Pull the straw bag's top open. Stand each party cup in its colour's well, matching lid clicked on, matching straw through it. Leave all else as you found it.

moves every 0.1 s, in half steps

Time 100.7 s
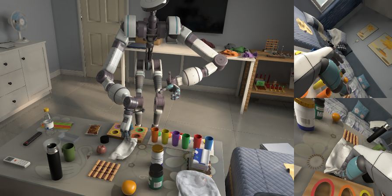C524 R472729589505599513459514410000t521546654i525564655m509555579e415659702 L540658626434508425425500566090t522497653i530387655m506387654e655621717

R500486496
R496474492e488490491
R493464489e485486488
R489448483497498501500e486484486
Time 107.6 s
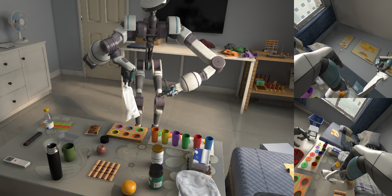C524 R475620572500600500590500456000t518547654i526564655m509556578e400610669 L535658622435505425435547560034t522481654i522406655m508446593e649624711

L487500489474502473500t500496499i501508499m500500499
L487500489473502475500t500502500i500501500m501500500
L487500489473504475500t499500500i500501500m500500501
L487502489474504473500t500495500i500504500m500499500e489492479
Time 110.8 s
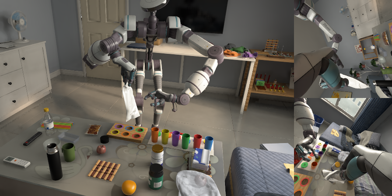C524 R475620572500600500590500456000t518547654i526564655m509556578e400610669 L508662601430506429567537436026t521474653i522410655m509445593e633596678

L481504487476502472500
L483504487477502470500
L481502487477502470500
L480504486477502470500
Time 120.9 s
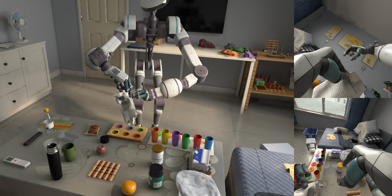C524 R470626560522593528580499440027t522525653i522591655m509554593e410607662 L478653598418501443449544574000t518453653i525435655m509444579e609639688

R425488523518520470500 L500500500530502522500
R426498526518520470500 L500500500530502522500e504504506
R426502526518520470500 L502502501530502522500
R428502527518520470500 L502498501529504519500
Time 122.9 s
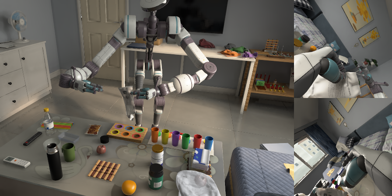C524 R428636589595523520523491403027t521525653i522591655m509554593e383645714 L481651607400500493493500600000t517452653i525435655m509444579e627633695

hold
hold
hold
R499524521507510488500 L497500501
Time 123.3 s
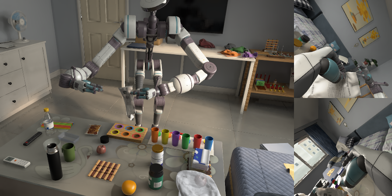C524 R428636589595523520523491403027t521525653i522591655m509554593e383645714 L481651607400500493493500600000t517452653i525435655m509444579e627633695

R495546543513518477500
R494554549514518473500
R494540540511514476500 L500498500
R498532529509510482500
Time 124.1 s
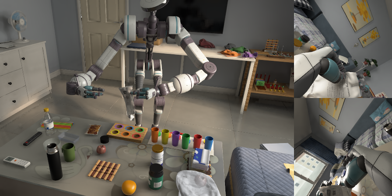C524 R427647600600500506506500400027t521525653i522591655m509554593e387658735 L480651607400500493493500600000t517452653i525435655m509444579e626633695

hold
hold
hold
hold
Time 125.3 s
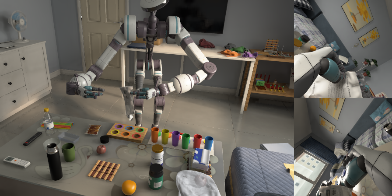C524 R427647600600500506506500400027t521525653i522591655m509554593e387658735 L480651607400500493493500600000t517452653i525435655m509444579e626633695

hold
hold
hold
hold
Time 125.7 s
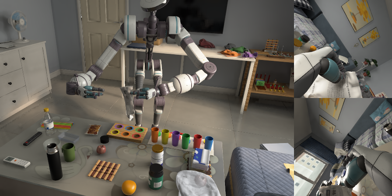C524 R427647600600500506506500400027t521525653i522591655m509554593e387658735 L480651607400500493493500600000t517452653i525435655m509444579e626633695

hold
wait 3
R505506510499502497500
R511514521498508493500
R522528538499514487500
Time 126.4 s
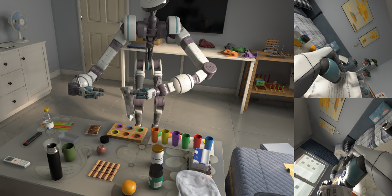C524 R429649603600497502502499400027t521525653i522591655m509554593e388660738 L480651607400500493493500600000t517452653i525435655m509444579e626633695

R530536552498518482500e546548583
R533542559499522480500
R534544564498522478500
R538548565498522478500
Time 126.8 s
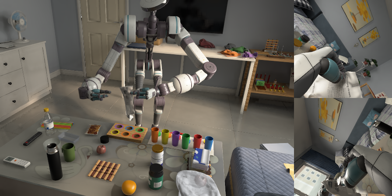C524 R436657615598483487486499401027t521525653i522591655m509554593e400670758 L480651607400500493493500600000t517452653i525435655m509444579e626633695

R538546565498524478500
R536544563498524478500
R537542561498522478500
R540532547498516482500e592522562
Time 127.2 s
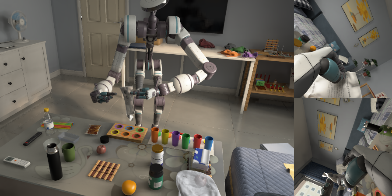C524 R443665627590468471469501405027t521525653i522591655m509554593e423679777 L480651607400500493493500600000t517452653i525435655m509444579e626633695

R540520530499512487500e556510544
R539504510499506491500e518502522
R536494496500502496500e504500506
R527490491 L500500500
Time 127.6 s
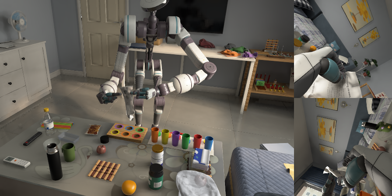C524 R451666629587463467465502406027t521525653i522591655m509554593e431681783 L480651607400500493493500600000t517452653i525435655m509444579e626633695

R520494492
hold
R503498499
hold
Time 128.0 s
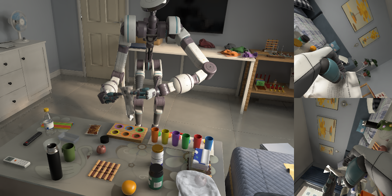C524 R453665628587463467465502406027t521525653i522591655m509554593e431681782 L480651607400500493493500600000t517452653i525435655m509444579e627633695

hold
hold
hold
hold
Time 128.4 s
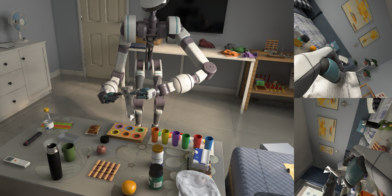C524 R453665628587463467465502406027t521525653i522591655m509554593e431681782 L480651607400500493493500600000t517452653i525435655m509444579e627633695

R504498500
R510496497t500502500i500497500
R517494494t500505500i501493500
R520492492
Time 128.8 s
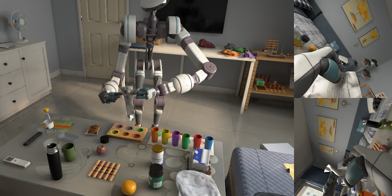C524 R455664627587463467465502406022t522528653i522587655m509554593e432681782 L480651607400500493493500600000t517452653i525435655m509444579e627633695

R522490491t500504500i501495500
R522490491t500504500
R522490491t500502500i500496499m500500499
R522492493t500507499i501491498m500500497
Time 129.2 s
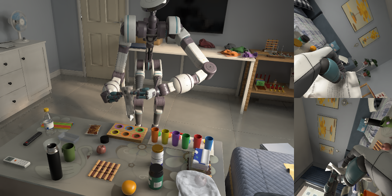C524 R460662625587463467465502406016t522532653i523582655m509554592e433682781 L480651607400500493493500600000t517452653i525435655m509444579e627633695

R519494494t500501500i499500500m500501500
R514496497
Ri499505501
R501498498m500500501
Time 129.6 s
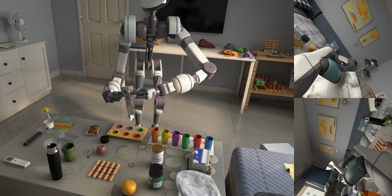C524 R463661625587463467465502406015t522533653i523583655m509555593e434682780 L480651607400500493493500600000t517452653i525435655m509444579e627633695

Rt500501500i501498500
R500500500t500505500i501494500
hold
Rt499505500i500495500
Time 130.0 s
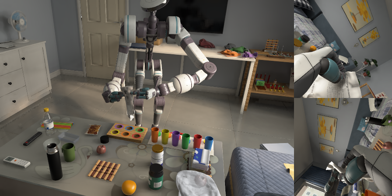C524 R463661625587463467465502406009t522537653i524578655m509555593e434682780 L480651607400500493493500600000t517452653i525435655m509444579e627633695

Rt499504500i500495500
Rt500504500i501495500
Rt500504500i500494500
Rt500504500i500494500
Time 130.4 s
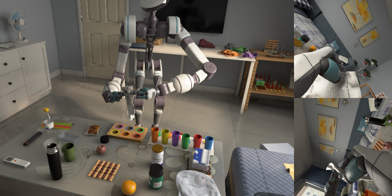C524 R463661625587463467465502406001t521542653i524572655m509555593e434682780 L480651607400500493493500600000t517452653i525435655m509444579e627633695

Rt500504500i500494500
Rt500505500i501494500
Rt500505500i501494499
Rt500505500i501494499
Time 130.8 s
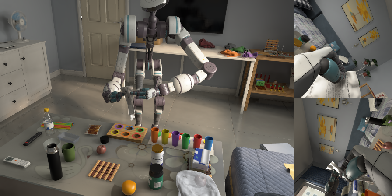C524 R463661625587463467465502406000t521546654i525566655m509555593e434682780 L480651607400500493493500600000t517452653i525435655m509444579e627633695

Rt500505500i501495499
Rt500506500
Rt500507499
Rt501516495i502485495m500500498
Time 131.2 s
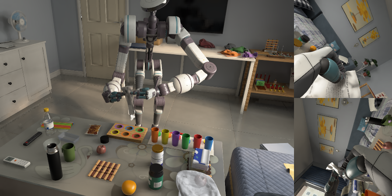C524 R463661625587463467465502406000t521547655i525566655m509555593e434682780 L480651607400500493493500600000t517452653i525435655m509444579e627633695

Rt503528489i505473489m500499496
Rt505538482i507463481
Rm500500496
Rt505539482m500500496
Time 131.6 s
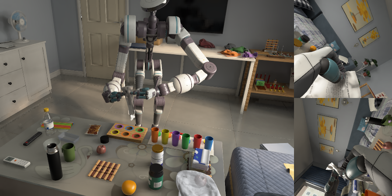C524 R463661625587463467465502406000t521548654i525565655m509554588e434682780 L480651607400500493493500600000t517452653i525435655m509444579e627633695

Rm500500496
Rm500500496
Rm500500496
Rm500500496
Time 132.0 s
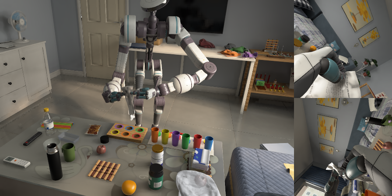C524 R463661625587463467465502406000t521548654i525565655m509554583e434682780 L480651607400500493493500600000t517452653i525435655m509444579e627633695

Rm500500496
R498500499m500501497
R496498494501498503500m500501498
R492494488500494506500m500502498
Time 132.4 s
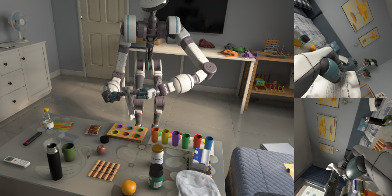C524 R462661624588465468466502406000t521548654i525565655m509555579e433682779 L480651607400500493493500600000t517452653i525435655m509444579e627633695

R482488478500488511500m500501499
R477484470501484515500
R475480465502482518500e397470444
R475480463502480518500
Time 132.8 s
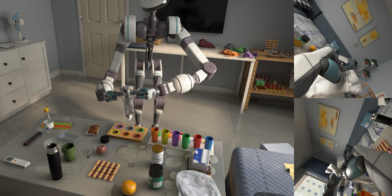C524 R458658618594475479478499403000t521548654i525565655m509556579e417678770 L480651607400500493493500600000t517452653i525435655m509444579e627633695

R475480463502480518500
R482480463504480518500t505538483 L500500500500502500500
R485478465503480520500
R489478466501480520500
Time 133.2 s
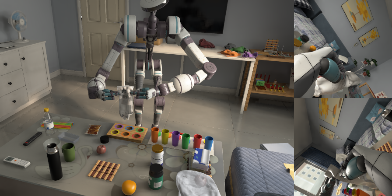C524 R454654611599488493493499400000t521548654i525565655m509556579e400670756 L480651607400500494494500600000t517452653i525435655m509444579e626634695

R491478467501480520500
R492482469502482518500
R494486476501486513500
R497490486501490509500
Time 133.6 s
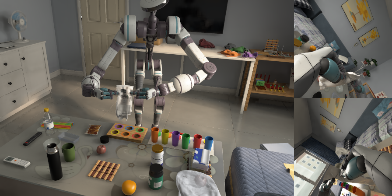C524 R453651606600498505505500400000t521548654i525565655m509556579e390662743 L480651607400500494494500600000t517452653i525435655m509444579e626634695

R498496493
R499498497
hold
hold
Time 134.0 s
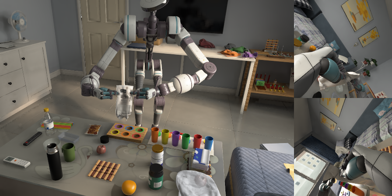C524 R453651605600500506506500400000t521548654i525565655m509556579e389661741 L480651607400500494494500600000t517452653i525435655m509444579e626634695

hold
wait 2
L502500501
R498500499 L504500501
R494500500 L506500500
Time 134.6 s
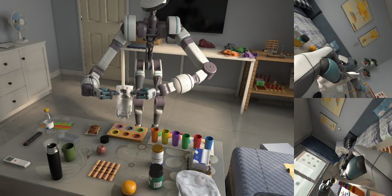C524 R453651605600500506506500400000t521548654i525565655m509556579e389661741 L481651607400500494494500600000t517452653i525435655m509444579e627634695

R492500499 L506500500
R492500499 L506500500
L506500500
hold
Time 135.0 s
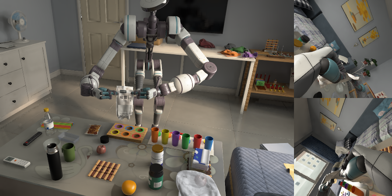C524 R451651605600500506506500400000t521548654i525565655m509556579e389661741 L482651607400500494494500600000t517452653i525435655m509444579e628634696

hold
hold
hold
hold
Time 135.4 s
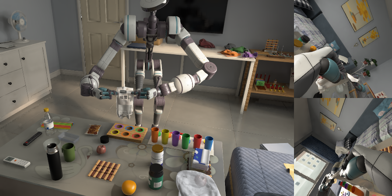C524 R451651605600500506506500400000t521548654i525565655m509556579e389661741 L482651607400500494494500600000t517452653i525435655m509444579e628634696

hold
hold
hold
hold
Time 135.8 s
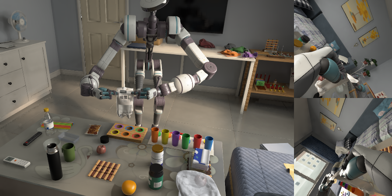C524 R451651605600500506506500400000t521548654i525565655m509556579e389661741 L482651607400500494494500600000t517452653i525435655m509444579e628634696

hold
hold
L500500500500498500500
R497500501500506500500 L499500502500494500500
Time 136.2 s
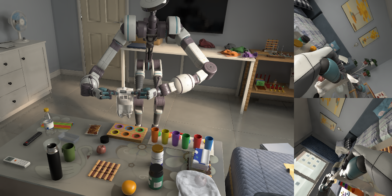C524 R451651605600500506506500400000t521548654i525565655m509556579e389661741 L482651607400500493493500600000t517452653i525435655m509444579e628634696

R497500503500514500500 L500500504500488500500
R500500506500520500500 L502500505500480500500
R499500508500526500500 L502500507500474500500
R499500508500530500500e493504553 L500500506500470500500
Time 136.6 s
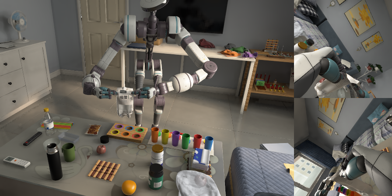C524 R451651605600500492492500400000t521548654i525565655m509556579e389662749 L482650607402500480480500598000t517452653i525436655m509444579e627631694

R497500507500530500500 L497500507500470500500
R498500506500530500500 L497502507500470500500
R500500506500530500500 L498500506500470500500e473522498
R502500507500530500500 L500500506500470500500
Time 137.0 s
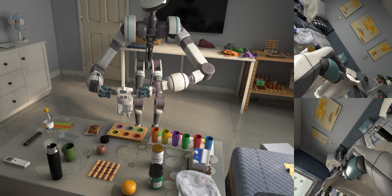C524 R451651606596501471471500404000t521548654i525565655m509556579e386662758 L482651608409500459459500591000t517452653i526436655m509444579e623635693

R502498507501528498500 L498500506500472500500
R503496503499524497500e417428495 L498502506500476500500
R505496504498518499500e395396467 L499498504500478500500
R503500503500516500500 L497500503499480502500
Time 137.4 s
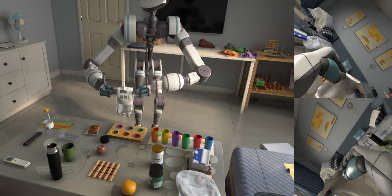C524 R452650606589500454454500411000t521548654i525565655m509556579e370647758 L482650608418500443443500582000t517452653i526436655m509444579e616641694

R500500506500520500500 L496502505499480502500
R498502506500526500500 L496500505500476500500
R502502505500530500500 L496500505500470500500e449532500
R502502505500530500500 L494498504500470500500
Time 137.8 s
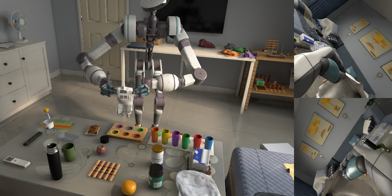C524 R452651607579499439439500421000t521547654i525564655m509556579e361635751 L482651609429500430430500571000t517452653i526436655m509444579e607647695

R503500503502526501500e508510490 L494500504500474500500
R503500503500520500500 L497500503500478500500
R502500501500512500500 L499500502499486502500
hold
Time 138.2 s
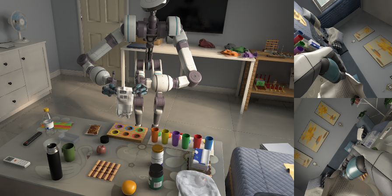C524 R452651607569500428428500431000t521547654i525564655m509556579e363638750 L481651609440500420420500560000t516452653i526436655m509444579e598652696

hold
hold
R498500499500494500500 L503500499500506500500
R496500499500488500500 L503500497500514500500
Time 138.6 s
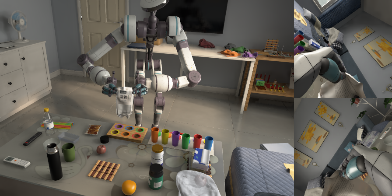C524 R452651607570500429429500430000t521547654i525564655m509556579e363638750 L481651609440499420420500560000t516452653i526436655m509444579e599652696

R495498496500480500500 L506500496500524500500
R495500496500472500500 L506500496500530500500e563460491
R496500494500470500500 L506500496500534500500
R495500496500470500500 L506500496500534500500
